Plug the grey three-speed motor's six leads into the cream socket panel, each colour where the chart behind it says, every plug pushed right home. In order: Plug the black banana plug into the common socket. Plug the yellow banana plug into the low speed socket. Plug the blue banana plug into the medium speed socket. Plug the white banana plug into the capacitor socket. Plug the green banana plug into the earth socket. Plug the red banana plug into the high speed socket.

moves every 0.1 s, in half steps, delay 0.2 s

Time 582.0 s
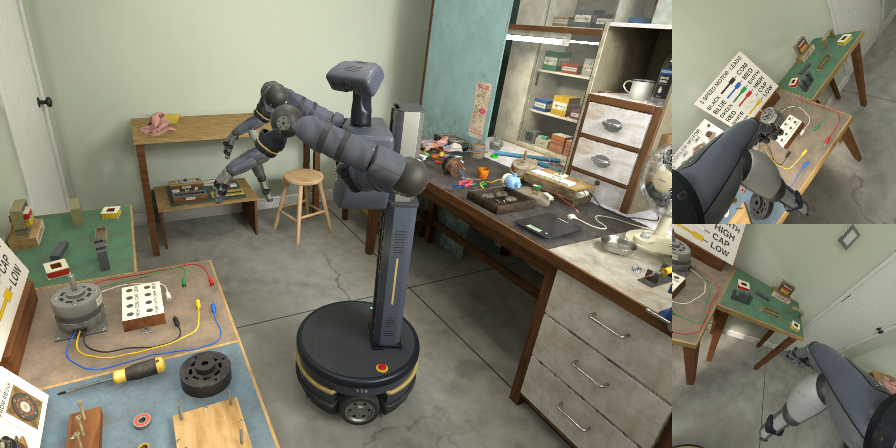C525 R429610606500600500400500497096t515488623i521606624m504606625r487607622l472604602e442573686 L448605505500600500600500504096t515512623i521394624m504394625r487393622l472396602e547585498

hold
B499500504
B496500513
B493500527
L505498498 B489500540
B486499551
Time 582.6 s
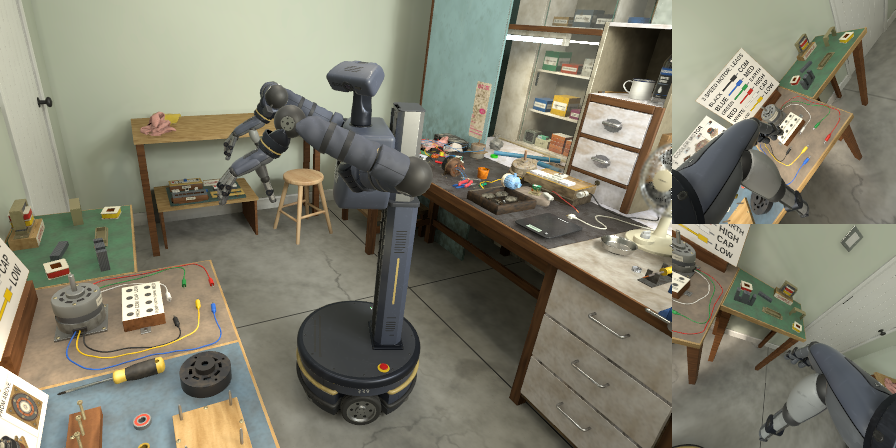C525 R430610603500600500400500494096t515488623i521606624m504606625r487607622l472604602e442573685 L452605503500600500600500506096t515512623i521394624m504394625r487393622l472396602e549585498

R503498497 L505500498 B484499560
L504500500 B482499566
B480499571
R502500501 B480499574
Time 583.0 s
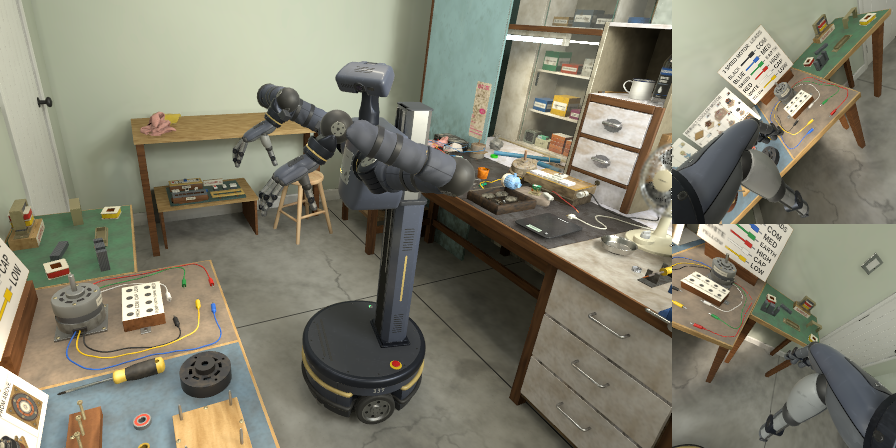C525 R443610586500600500403500478096t515488623i521606624m504606625r487607622l472604602e441573671 L482605491500600500597500523096t515512623i521394624m504394625r487393622l472396602e575585502

B480499574
B480499571
R499500502 B482499566
L499498502 B484499558
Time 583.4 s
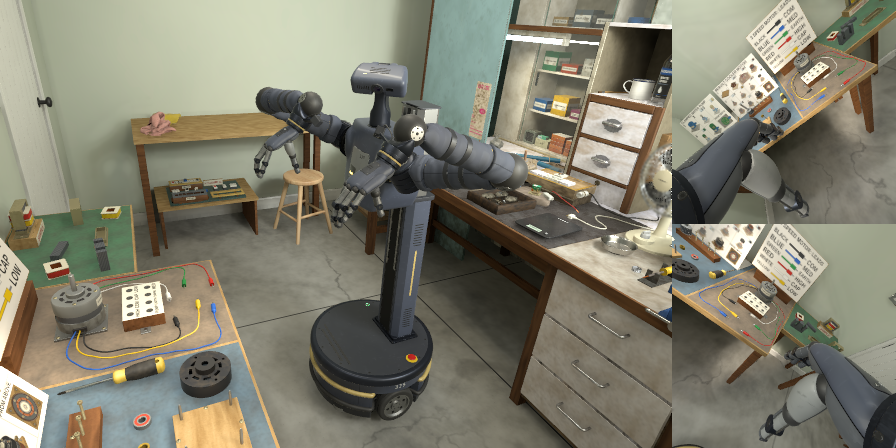C525 R464610568500600500410500457096t515488623i521606624m504606625r487607622l472604602e443573649 L523605483500600500590500544096t515512623i521394624m504394625r487393622l472396602e611585515

B487499548
B490499537
L496500500 B493500525
R495500502 B496500512
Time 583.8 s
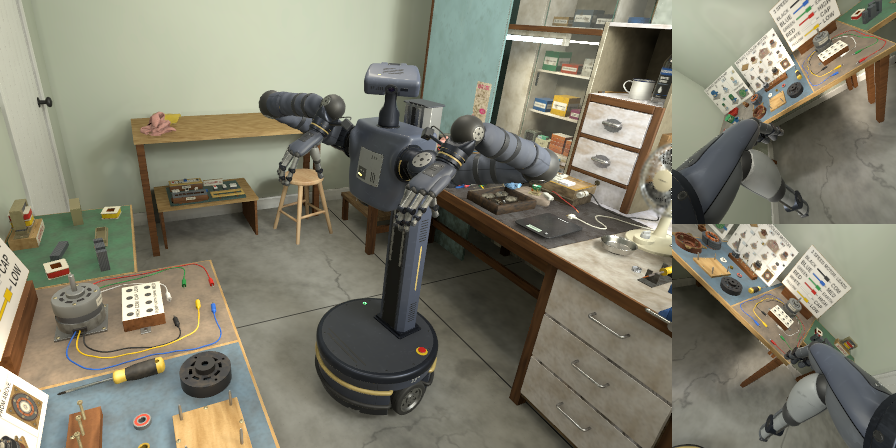C525 R482610557500600500419500442096t515488623i521606624m504606625r487607622l472604602e448573633 L555605484500600500581500558096t515512623i521394624m504394625r487393622l472396602e638585532

L493500501 B500500506
B505500512
B509500525
L503502497 B512500537
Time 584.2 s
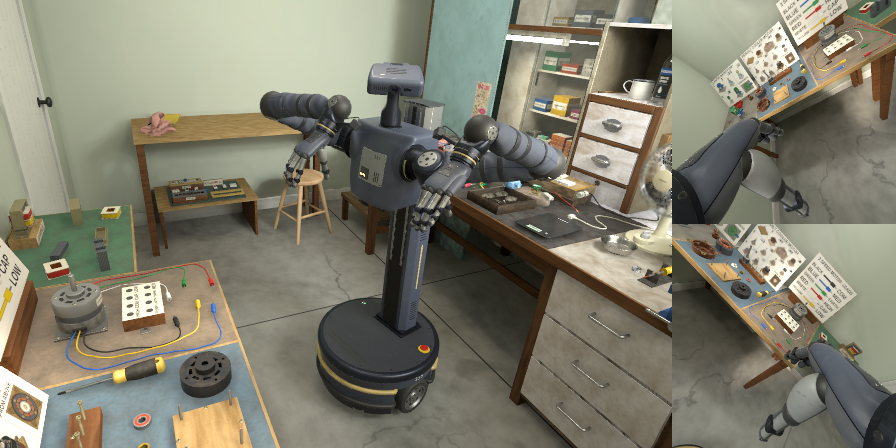C525 R486610555500600500421500439096t515488623i521606624m504606625r487607622l472604602e450573629 L561605485500600500579500562096t515512623i521394624m504394625r487393622l472396602e644585537

R503500497 B516500548
B519501557
B521501565
L501500498 B523501570
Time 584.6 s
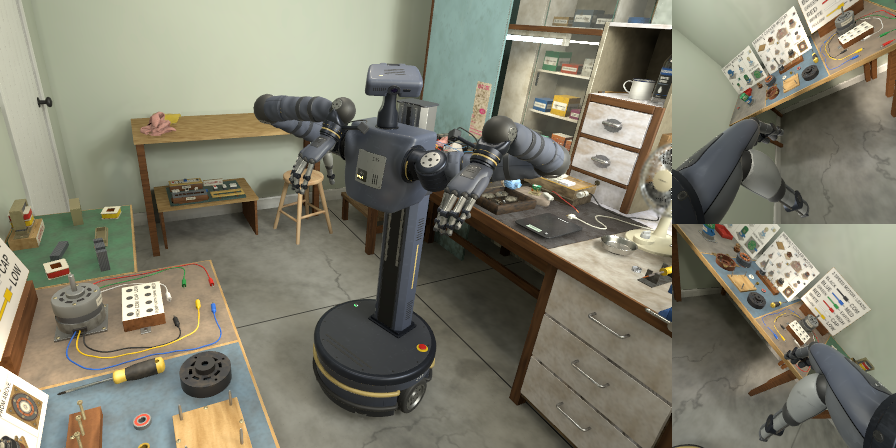C525 R492610543500600500429500429096t515488623i521606624m504606625r487607622l472604602e447573614 L576605482500600500571500571096t515512623i521394624m504394625r487393622l472396602e651585543

B525501574
R503500499 L502500501 B525502576
B525502577
B525502574
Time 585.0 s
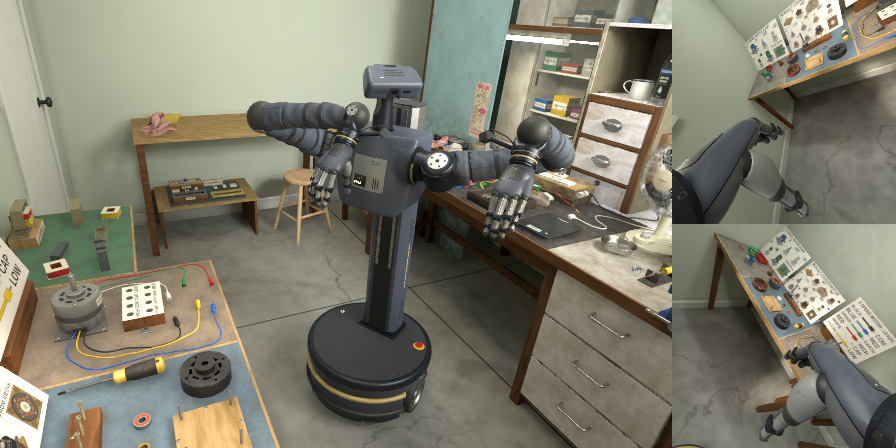C525 R507610523500600500446500416096t515488623i521606624m504606625r487607622l472604602e448573584 L601605482500600500554500584096t515512623i521394624m504394625r487393622l472396602e661585557

B524501570
B521501564
B519501558
B516501549
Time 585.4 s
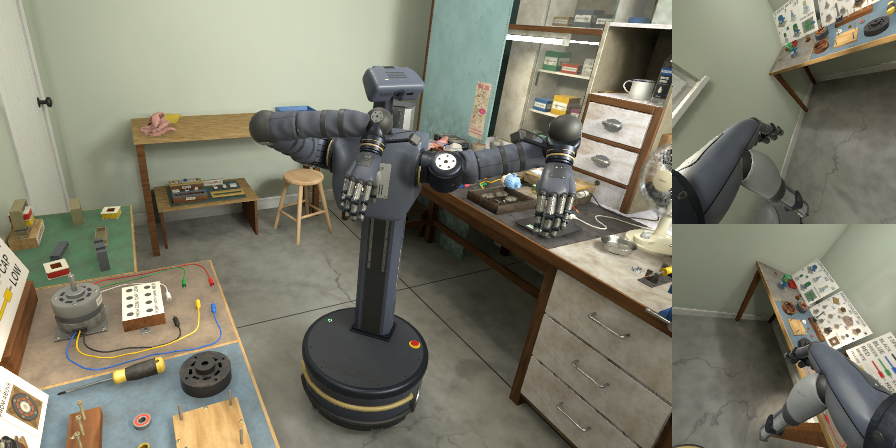C525 R526610507500600500466500406096t515488623i521606624m504606625r487607622l472604602e455573552 L627605488500600500534500594096t515512623i521394624m504394625r487393622l472396602e669585575

R499500502 B513501538
R497500501 L497498501 B509500526
L496498500 B505500513
R495498502 L496498498
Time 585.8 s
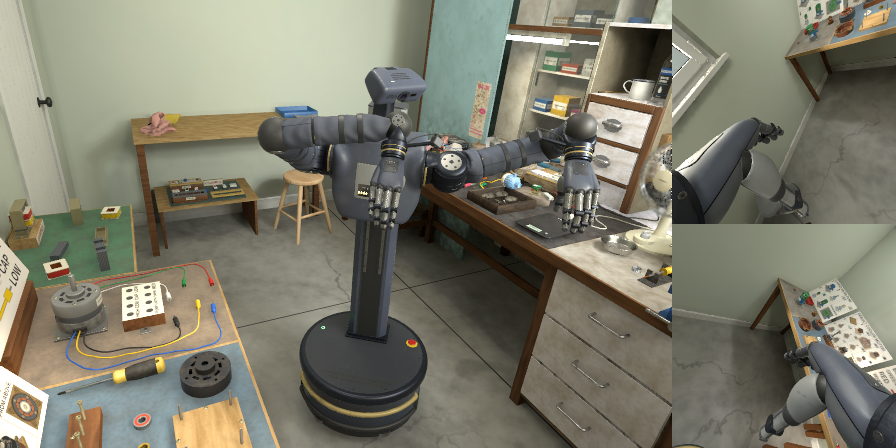C525 R540610499500600500480500402096t515488623i521606624m504606625r487607622l472604602e464573533 L643605495500600500520500598096t515512623i521394624m504394625r487393622l472396602e672585588

hold
L497500501
hold
L500500500
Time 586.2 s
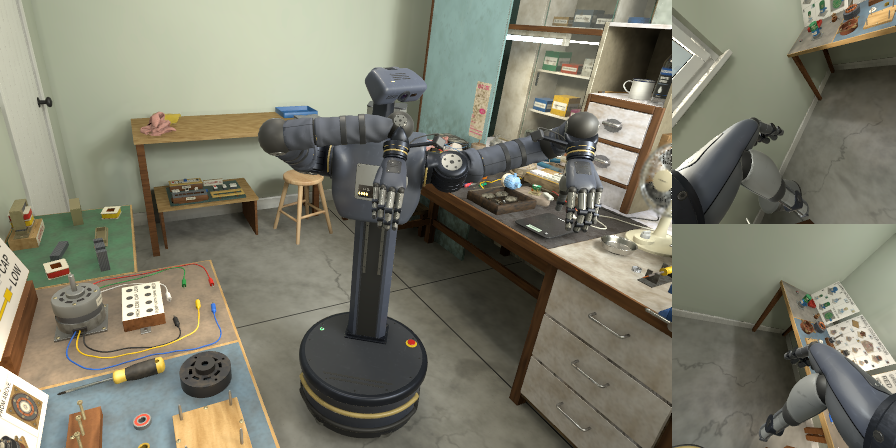C525 R541610499500600500481500402096t515488623i521606624m504606625r487607622l472604602e465573530 L644605495500600500519500598096t515512623i521394624m504394625r487393622l472396602e672585589

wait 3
Ri499500500m500495500r500499500
Ri497500500m500471496r500482501l500495503
Ri495500500m501446477r501452490l503467506
Ri495500500m502447460r502438461l507440489
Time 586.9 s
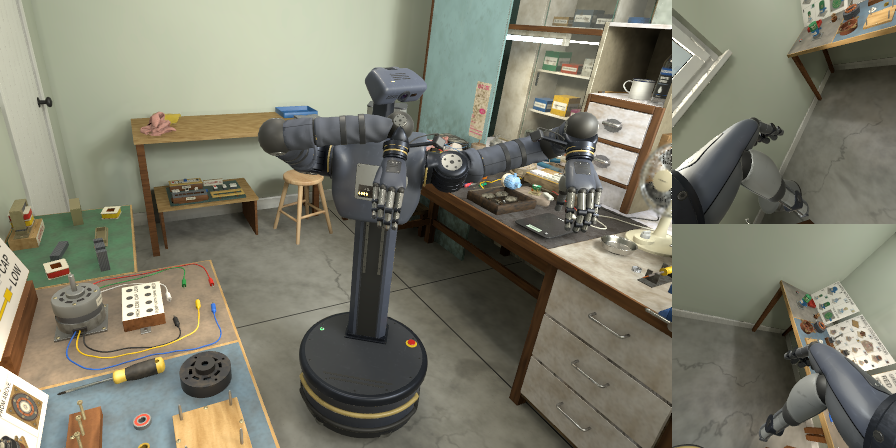C525 R541610498500600500481500402096t515488623i521606624m504605625r487606622l472604602e465573530 L643605495500600500519500598096t515512623i521394624m504394625r487393622l472396602e672585589

Rm502469455r502456449l507442460
Rm501490471r501482461l502470455
Rr501498480
Rl501502489
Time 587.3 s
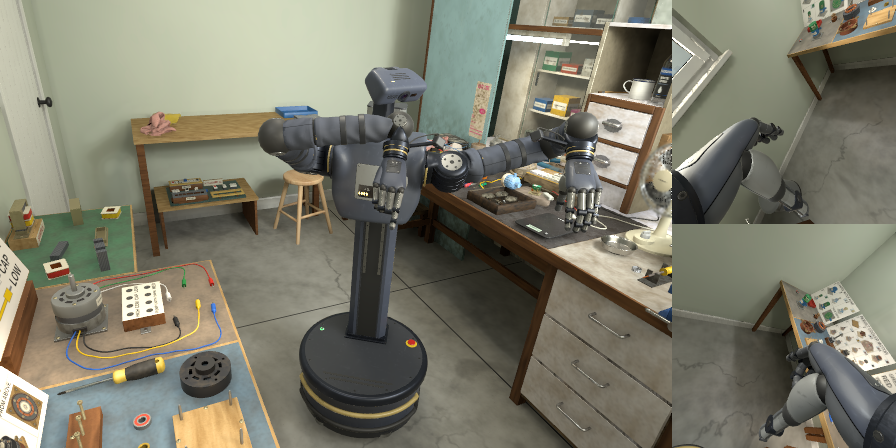C525 R540610498500600500481500402072t515488623i515605624m506546587r489542587l478544592e465573530 L643605495500600500519500598096t515512623i521394624m504394625r487393622l472396602e672585589

Rr500500495l501500495
Rr500500498l501500498
Rl500500499 Li499500500m500510500r500504501
Li497500500m500534493r500524499l501512505
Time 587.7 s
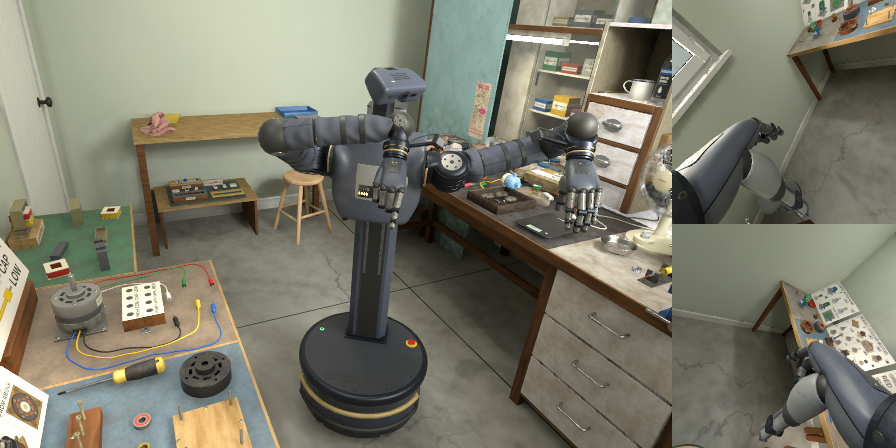C525 R541610498500600500481500402072t515488623i515605624m506544575r490540567l479539561e465573530 L643605495500600500519500598096t515512623i521394624m504394625r487393622l472396602e672585589

Li495500500m501555471r501558481l505543504
Li495500500m502549457r502560455l507563481
Lm502527461r502538451l505550456
Lm501508480r501511467l503522458
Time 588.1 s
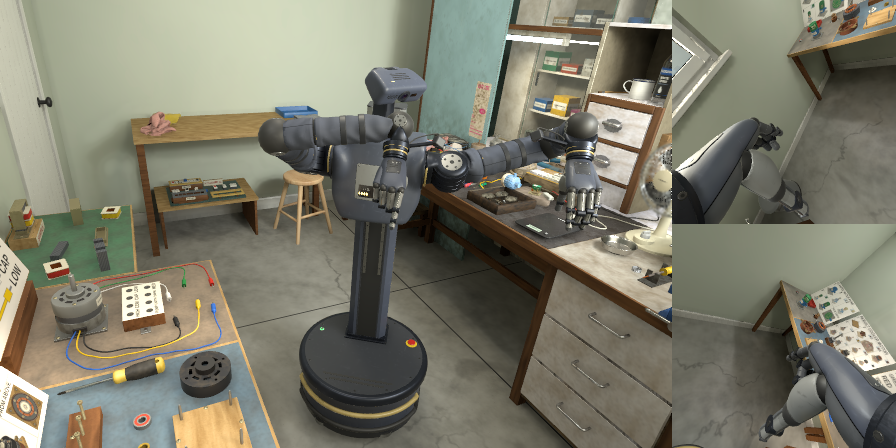C525 R541610498500600500481500402072t515488623i515605624m506544575r490540566l478539560e465573530 L643605495500600500519500598085t515512623i518395624m504430617r487422620l473412608e672585589

Lm501503492
Lm500500495l500499492
Lr501500498l500499496
Lr501500498
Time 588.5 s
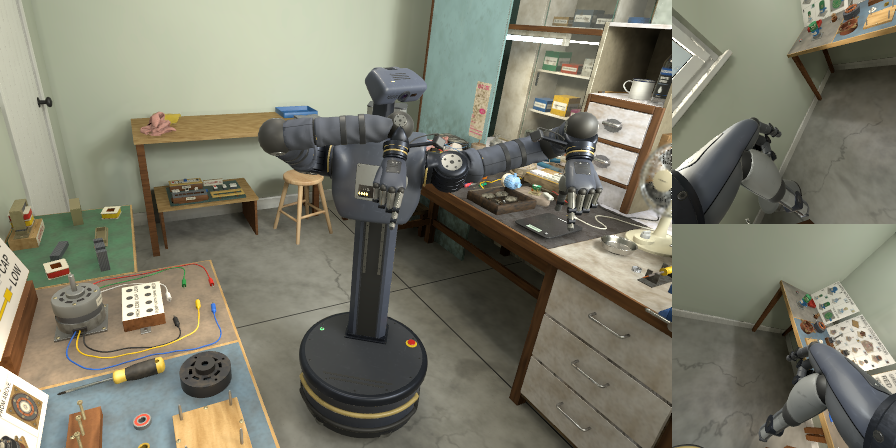C525 R541610498500600500481500402072t515488623i515605624m506544575r490540566l478539560e465573530 L643605495500600500519500598072t515512623i515395624m506457578r489460570l479462564e672585589

R500502500501500498500 Lr501500498l501500498
R503506499504500495500 Lr500499497
R503510499506498492500e491504500
R504514500509498489500e486502502
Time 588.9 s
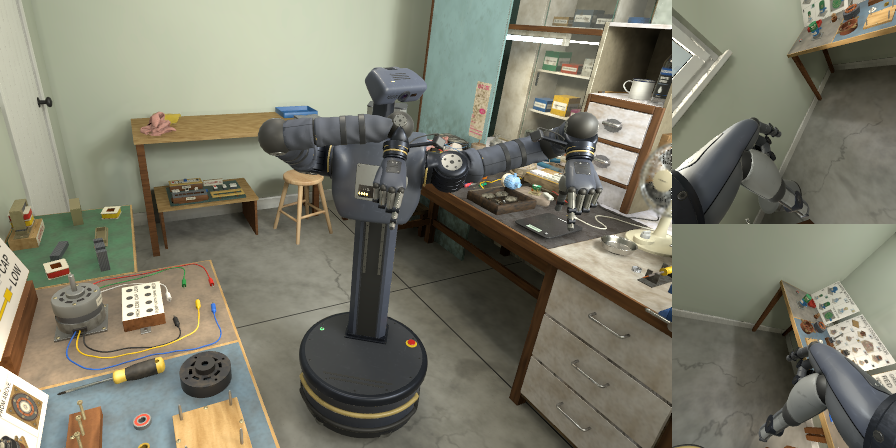C525 R541610498500600500481500402072t515488623i515605624m506544575r490540566l478539560e465573530 L643605495500600500519500598072t515512623i515395624m506456575r490461568l479461560e672585589

R504516500512498483500e481506503
R508518497513500480500e478512501
R510520498517500477500e478514501
R512522499519500473500e473516501
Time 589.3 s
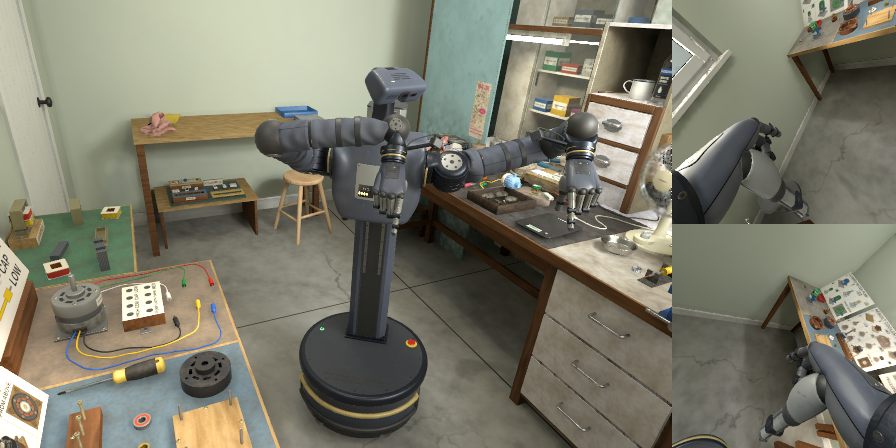C525 R542613499509599507483509402072t515488623i515605624m506544575r490540566l478539560e462574530 L643605495500600500519500598072t515512623i515395624m506456575r490460566l479461559e672585589

R512520499520502470500e468518503
R513516499521502463500e465520504
R515512496522504460500e462522507
R514508493524508456500e462524507
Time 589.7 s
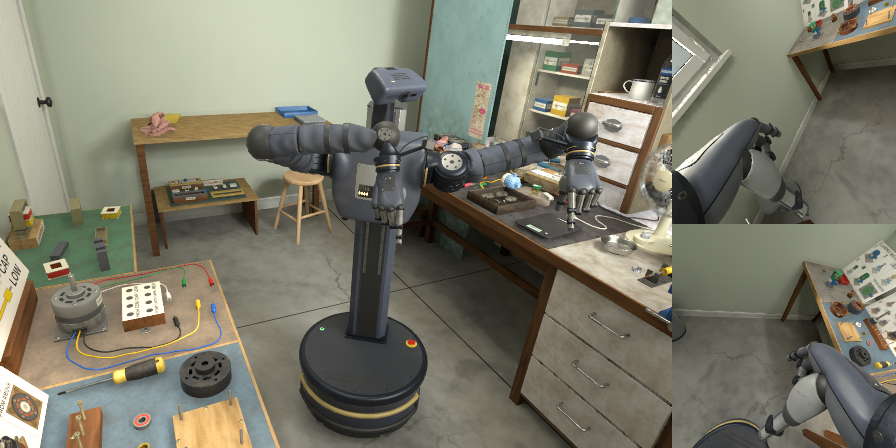C525 R546618499529594521486525404072t515488623i515605624m506544575r490540566l478539560e456578530 L643605495500600500519500598072t515512623i515395624m506456575r490460566l479461559e672585589

R512504488526512452500e458526510
R508496482525514448500e455526513
R502488475524520445500e454530515
R496482465526524442500e452530518
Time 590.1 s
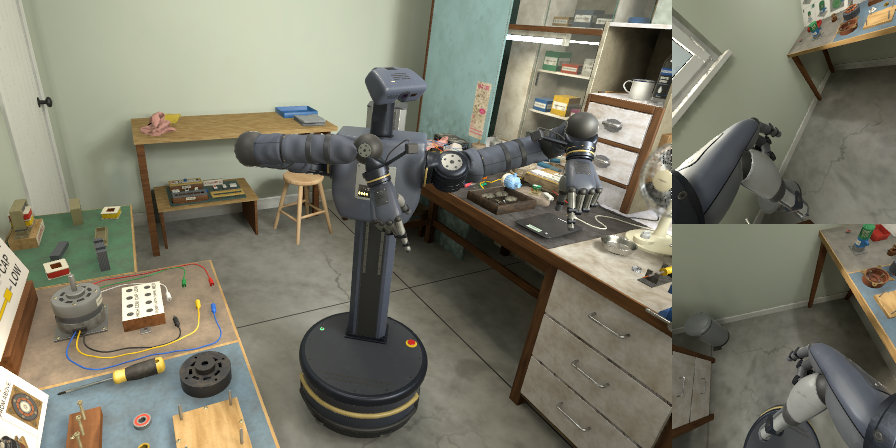C525 R550619498559574534492546412072t515488623i515605624m506544575r490540566l478539560e448583532 L643605495500600500519500598072t515512623i515395624m506456575r490460566l479461559e672585589

R485476454525528439500e451532522
R470470439525536439500e453534523
R452470426524542436500e450534528
R433472415522546435500e451536531
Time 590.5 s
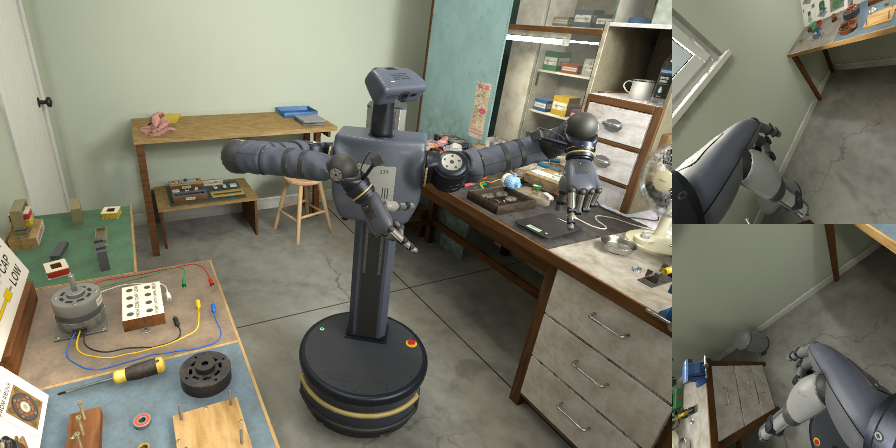C525 R551613490589534531502564423072t515488623i515605624m506544575r490540566l478539560e438589535 L643605495500600500519500598072t515512623i515395624m506456575r490460566l479461559e672585589

R408478407522552435500e452538533
R383486400520560436500e452536538
R355500398519566438500e456532540
R329510402521570437500
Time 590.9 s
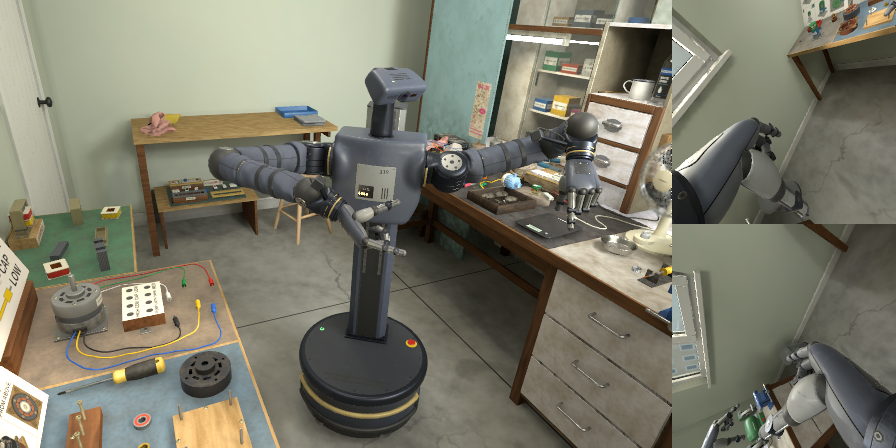C525 R536605470599484498511574433072t515488623i515605624m506544575r490540566l478539560e427597542 L643605495500600500519500598072t515512623i515395624m506456575r490460566l479461559e672585589

R304514408525576434500
R288510421527580424500e470510537
R293494439530578413500e479504528
R316484455530568404500e487490518
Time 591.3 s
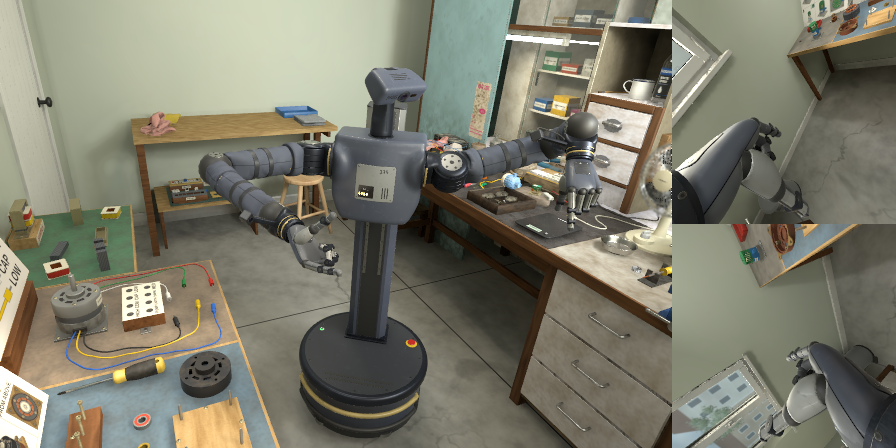C525 R498605446565447446514579440072t515488623i515605624m506544575r490540566l478539560e418603551 L643605495500600500519500598072t515512623i515395624m506456575r490460566l479461559e672585589

R344476472522560401500e497476507
R363480487519556399500e501472503
R379490501514552399500e501474503
R393502514511552402500e501476503
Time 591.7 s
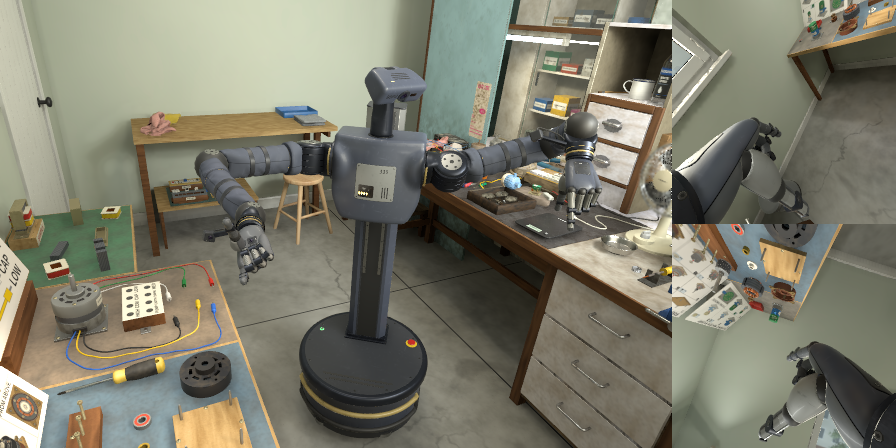C525 R453603434485444418538573443072t515488623i515605624m506544575r490540566l478539560e415602556 L643605495500600500519500598072t515512623i515395624m506456575r490460566l479461559e672585589

R409512523510552404500e500478504
R424520532508552407500e503474503
R441526539508552414500e503474503
R458526545508552418500e502476505
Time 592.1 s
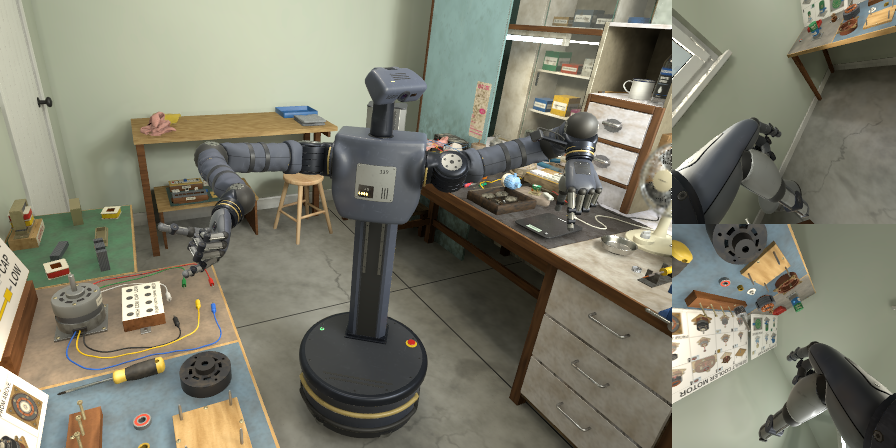C525 R426606437426488433557541429072t515488623i515605624m506544575r490540566l478539560e414597557 L643605495500600500519500598072t515512623i515395624m506456575r490460566l479461559e672585589

R474526550507550420500e500480504
R486526551508550427500e502480505
R497522551509550430500e504482502
R503518552510554434500e505484498
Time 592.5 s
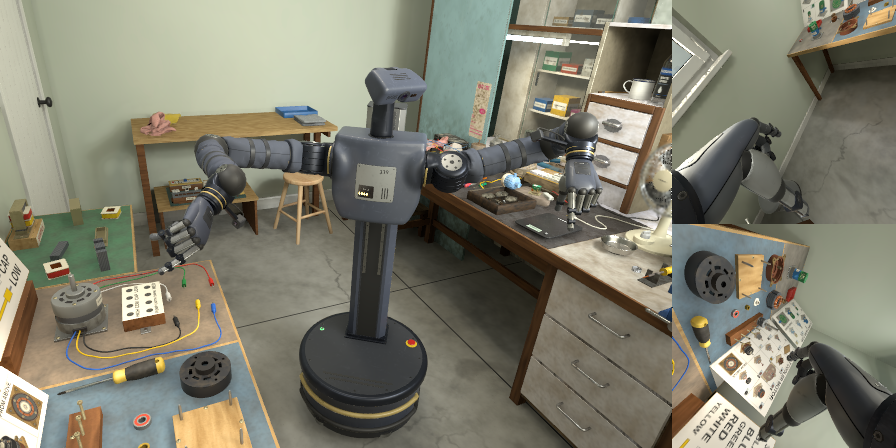C525 R415614448417544467542512410072t515488623i515605624m506544575r490540566l478539560e414592559 L643605495500600500519500598072t515512623i515395624m506456575r490460566l479461559e672585589

R500514548508560447500e509486491
R496512540508560462500
R490510528508558477500
R482506520506554492500
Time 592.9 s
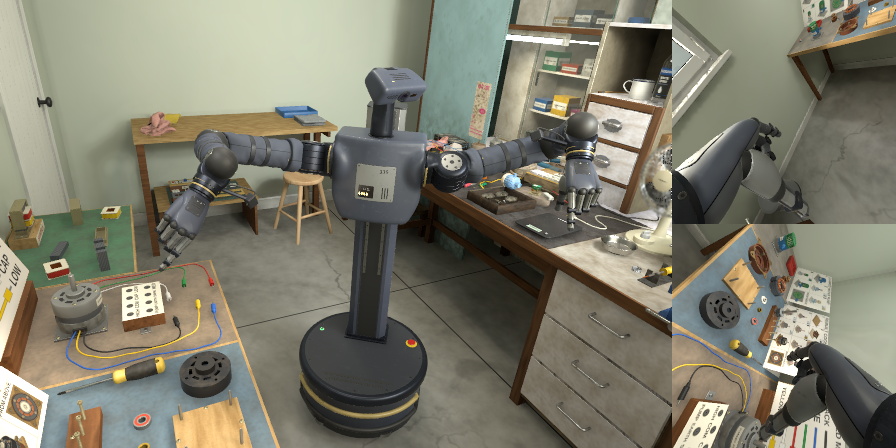C525 R416620461441581502505506400072t515488623i515605624m506544575r490540566l478539560e415589559 L643605495500600500519500598072t515512623i515395624m506456575r490460566l479461559e672585589

R482504516504550502500e520506470
R484504512502544505500
R484502511499540506500
R487500510499534508500
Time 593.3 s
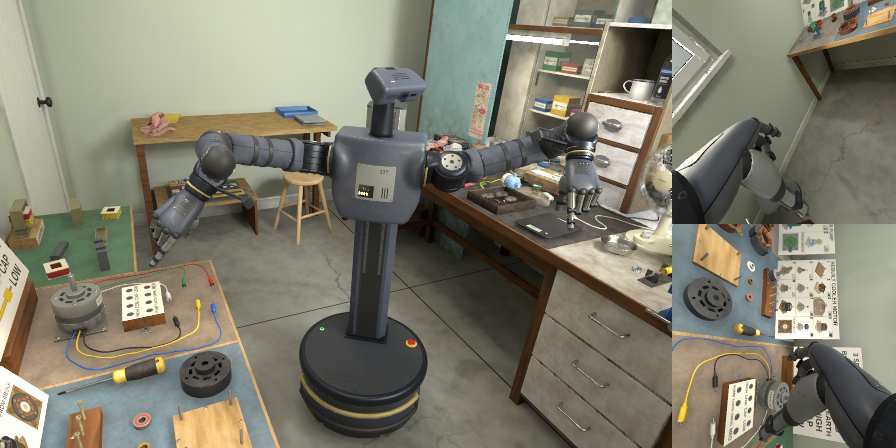C525 R413621467456586526465511407072t515488623i515605624m506544575r490540566l478539560e419589553 L643605495500600500519500598072t515512623i515395624m506456575r490460566l479461559e672585589

R490500509500528509500e515508481
R493500506499522506500e512510483
R494500504498516504500e507508490
R497500503500510504500
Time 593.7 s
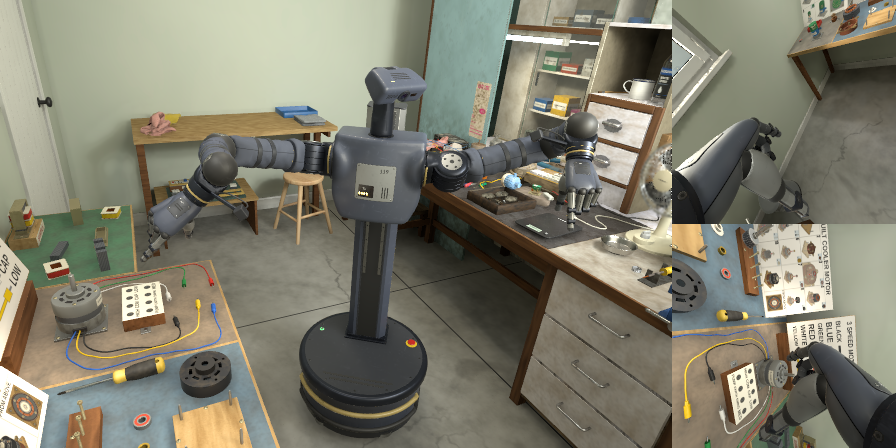C525 R410622470460584537441508420072t515488623i515605624m506544575r490540566l478539560e423589549 L643605495500600500519500598072t515512623i515395624m506456575r490460566l479461559e672585589

hold
hold
hold
hold
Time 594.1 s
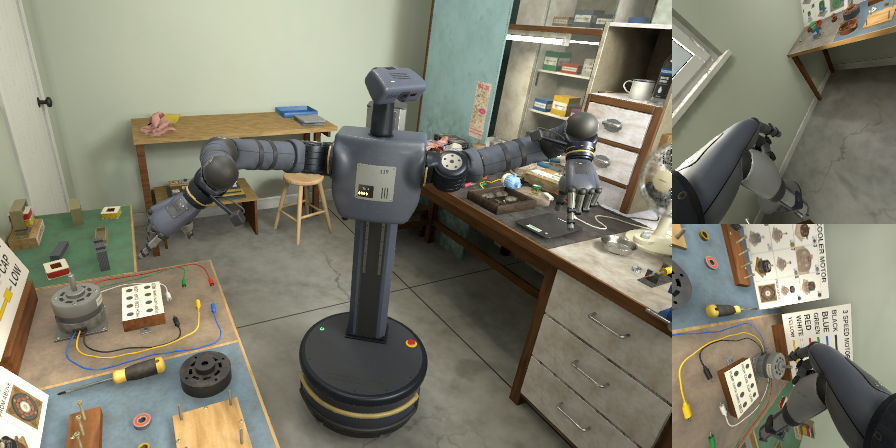C525 R409622471461583540434506425072t515488623i515605624m506544575r490540566l478539560e424590547 L643605495500600500519500598072t515512623i515395624m506456575r490460566l479461559e672585589

Le504514491
Le510534483
Le512544477
Le511540476
Le509538475
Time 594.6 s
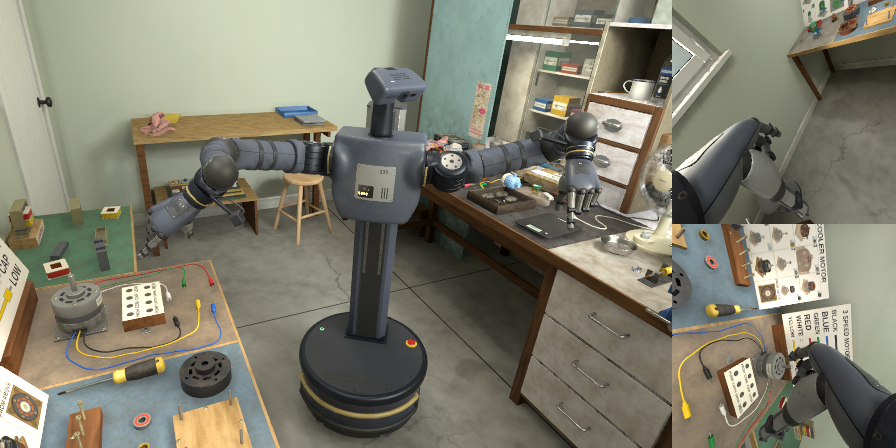C525 R409622471461583540434506425072t515488623i515605624m506544575r490540566l478539560e424591547 L643605495500600500519500598072t515512623i515395624m506456575r490460566l479461559e673588588

Le507538470
Le505534474
Le503530477
Le502522481
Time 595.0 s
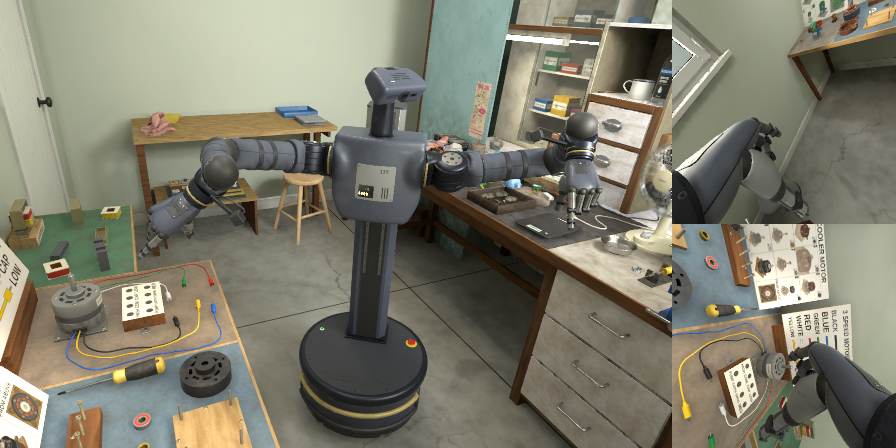C525 R409622471461583540434506425072t515488623i515605624m506544575r490540566l478539560e424590547 L643605495500600500519500598072t515512623i515395624m506456575r490460566l479461559e675597582

R499506502t500508502i500486502 L493500497t500492502i500514502
R499520502501502503500t500512502i500483502 L480502491501502503500t500488502i500517502e500510476
R498544499503504503500t500511501i500485501 L458506481502506505500t500489501i500515501
R501570498506508507500t500511500i500489500 L434510471501508507500t500489500i500511500
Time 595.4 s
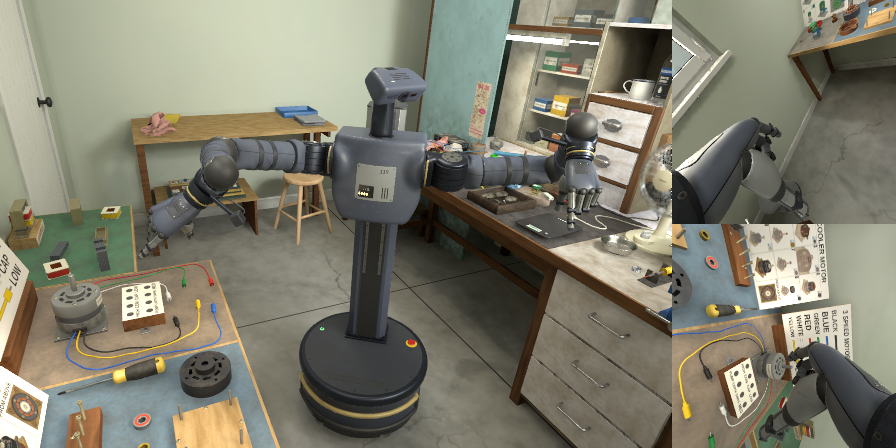C525 R410622471461583540434506425069t515489623i515602625m506544575r490540566l478539560e424591547 L643605495500600500519500598069t515511623i515398625m506456575r490460566l479461559e675602578

R501590498507510510500t500509500i500489500 L417512461502510510500t500491500i500511500
R501598498506510511500t500510500i500489500e513536482 L409512457501510512500t500490500i500511500
R499600497506510511500t500510500i500489500 L407514459501510512500t500490500i500511500
R501596498506510511500t500509500i500488500 L407514459501510512500t500491500i500512500
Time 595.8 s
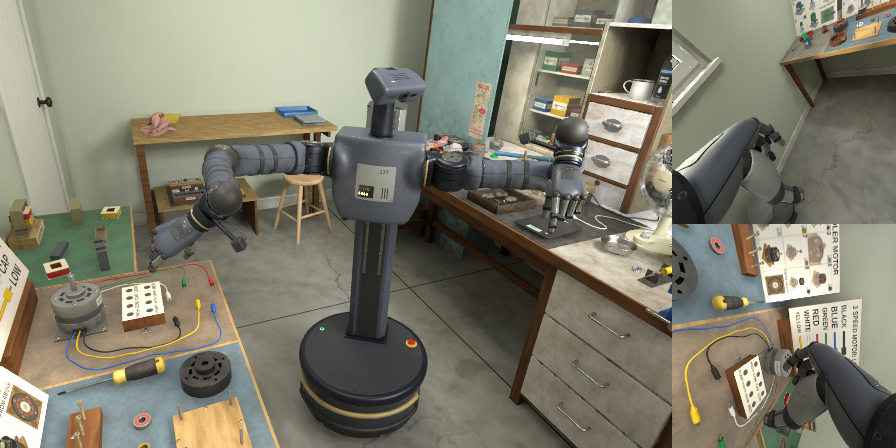C525 R410636471459579545430505429044t515504625i515583626m506544575r490540566l478539560e425597544 L629607489494600502524500597044t515496625i515417626m506456575r490460566l479461559e674604566

R503588499508512512500t500509500i500487500 L407514459501510513500t500491500i500513500
R501576498508512512500t500509500i500494500 L407514459501510513500t500491500i500506500e467512426
R501556498508512512500t500510500i500495500 L407512459501510512500t500490500i500505500e466508430
R500532500507508510500t500512500 L407512459501510512500t500488500e457512428
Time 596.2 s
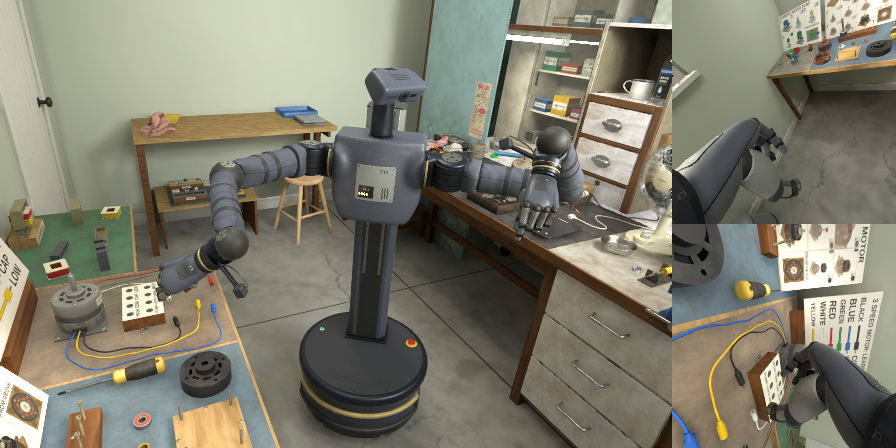C525 R409657471456573553424502435026t515515625i515569626m506544575r490540566l478539560e430607538 L608610479486599504532501595026t515485625i515431626m506456575r490460566l479461559e669608548

R500514500504504506500t500504499i500493499m500500499l500500499 L407514459501510513500t500496499i501507499m500500499
R500504500t501512496i502485495m500500497r500500498l501500497 L409514459501510512500t501488496i502515495m500500497r500500498l500499498
Rt500503499i500498499m501500500r500501500l501500500 L409512459501510512500t500497499i500502499m500501500r499500500l500500501
Ri499505501m500500501r500500501 L407512459501510513500i499495501m500500501r500500501l500500501
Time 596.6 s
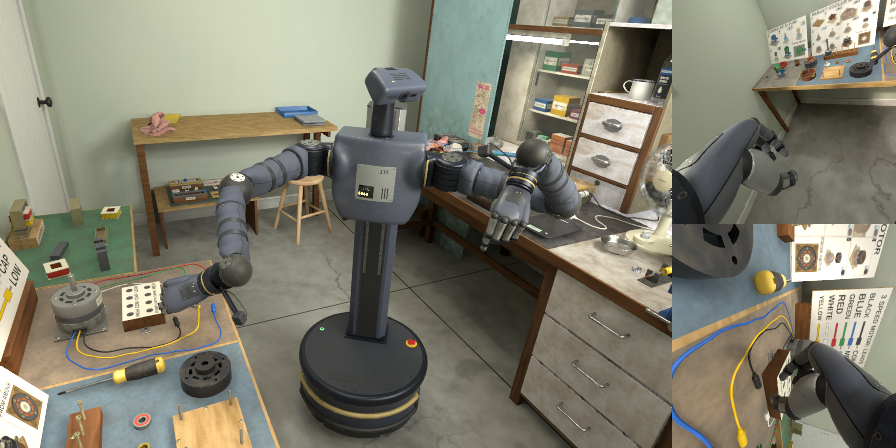C525 R409665471455567559420499440011t515527625i515563626m506544574r490540566l478539560e436613534 L587613470477597507539503592011t515473625i516437626m506456574r490460566l479461559e659611532

Rt499498502r500500501l500500501 L405514458501510513500t499502502r500500501
L407514459501510512500
L407514459501510512500
L407514459501510513500
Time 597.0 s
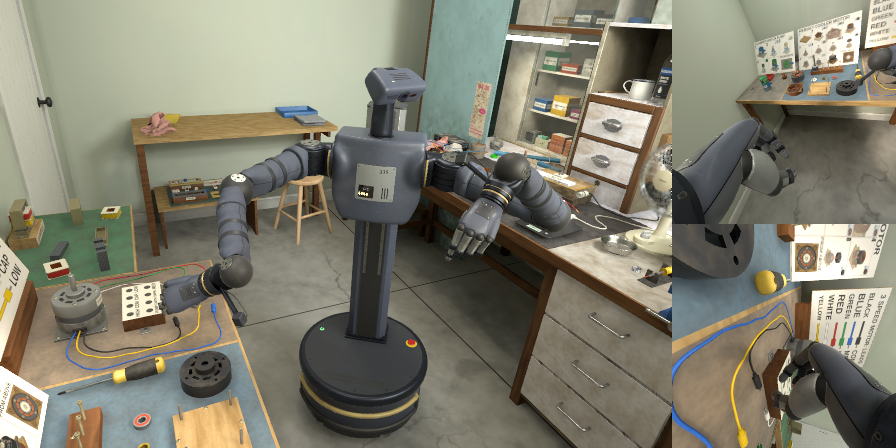C525 R410665471455567559420499440007t515530624i515562625m506544574r490540566l479539560e436613534 L566616461469594511546505589007t515470624i516439625m506456574r490460566l479461560e646615518

L408514457501510513500
L408512457501510512500e428506466
L407512459500510511500e426502469
L407512459499510513500
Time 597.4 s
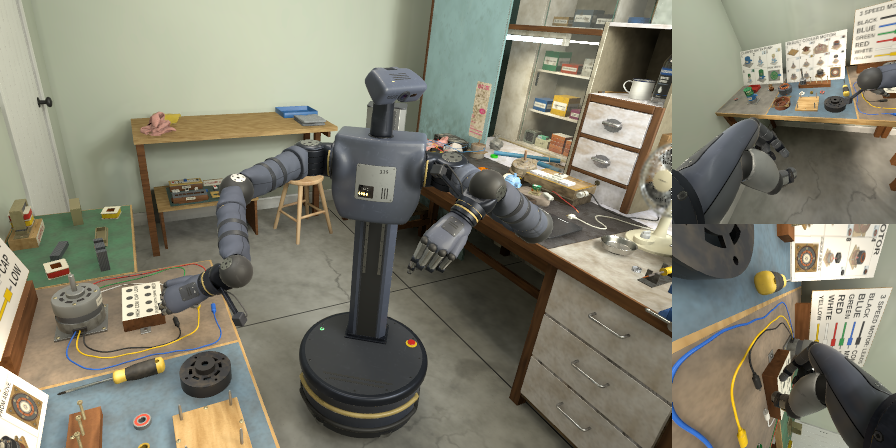C525 R410665471455567559420499440008t515530625i515562625m506544575r490540566l479539560e436613534 L545619451461591515553508585008t515470625i515438625m506456574r490460566l479461560e630618508

L408514457501510513500
L408514457501510513500
L409512457501508513500
L412512461501508512500
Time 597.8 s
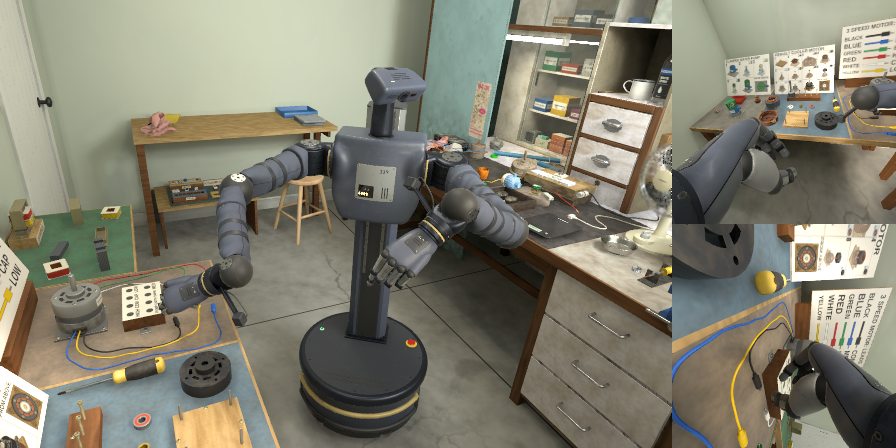C525 R410665471455567559420499440008t515530625i515562625m506544575r490540566l479539560e436613534 L524622442455587520559512580008t515470625i515438625m506456574r490460566l479461560e612619501

L429510468500508509500e423474496
L451506476499504506500e445480502
L476500485498500504500e467488501
hold
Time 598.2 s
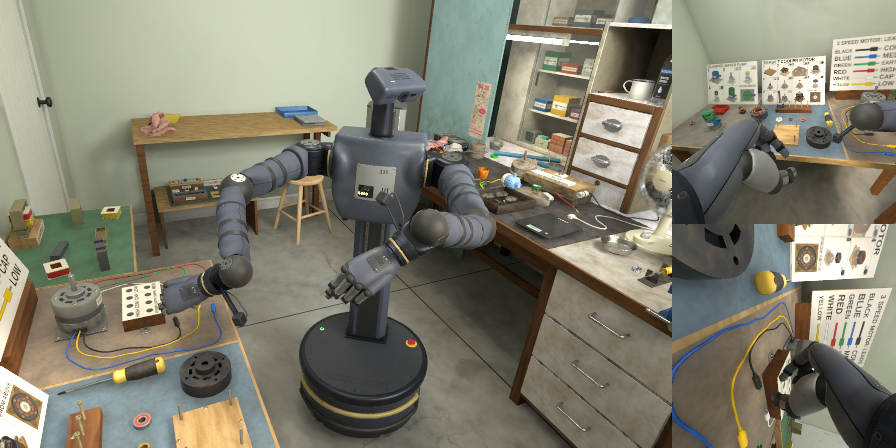C525 R409666471455567559420499440008t515530625i515562625m506544575r490540566l479539560e436613534 L504625434450583525563516576008t515470625i515438625m506456574r490460566l479461560e591615499

L501498498
L502500501499500502500
hold
hold
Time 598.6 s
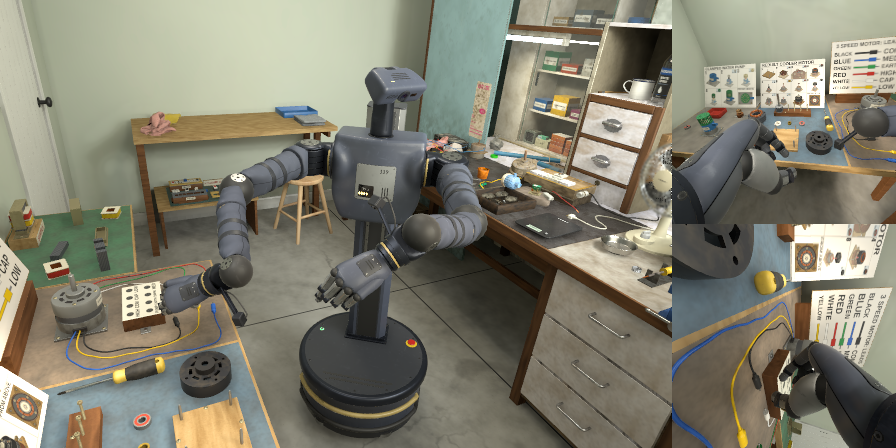C525 R410665471455567559420499440008t515530625i515562625m506544575r490540566l479539560e437613534 L501625432449582525563517576008t515470625i515438625m506456574r490460566l479461560e587614499

R502508501503502503500
R502516501506502505500
R504524500510500507500
R504530500510500507500
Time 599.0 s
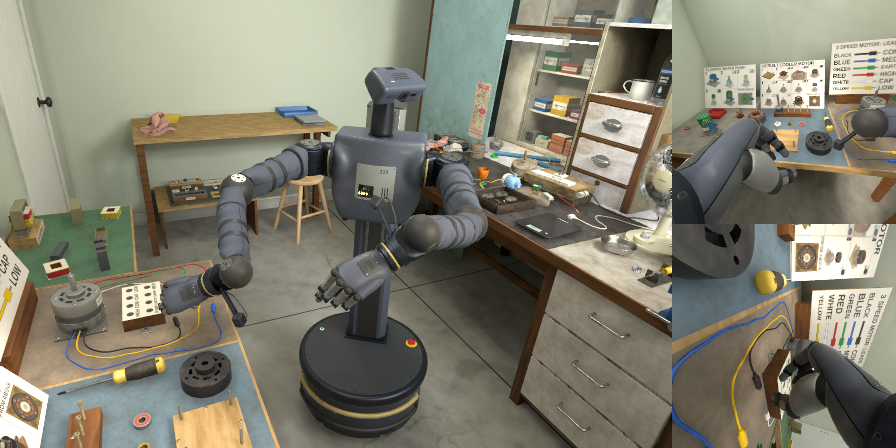C525 R410666471455566560419499441008t515530625i515562625m506544575r490540566l479539560e437613533 L501625432448582524563518575008t515470625i515438625m506456574r490460566l479461560e587614499

R502530501506502505500 L500500500
R502528501503500503500
R502522501
R499516502
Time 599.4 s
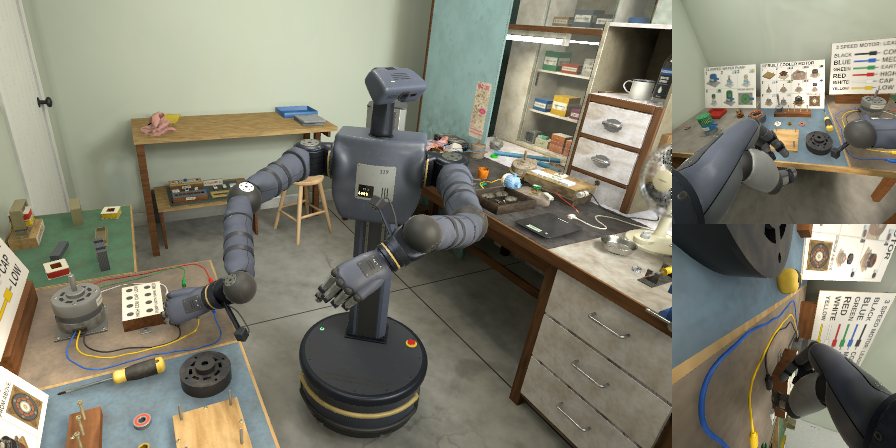C525 R410672471453560565419499441008t515530625i515562625m506544575r490540566l479539560e443618530 L501625432448582524563518575008t515470625i515438625m506456574r490460566l479461560e587614499

R500510500
R500506500
R500502500
hold
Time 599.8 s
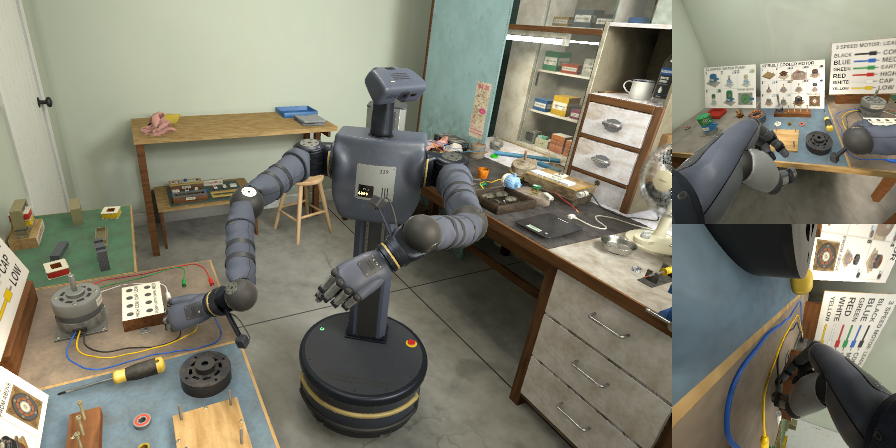C525 R410676471452559565419499441008t515530625i515563625m506544575r490540566l479539560e444620530 L501625432448582524563518575008t515470625i515438625m506456574r490460566l479461560e587614499

hold
R500502500
Rt501500500
R500502500
hold
Rt502500500
Ri500501500
Rt502505500i501496500
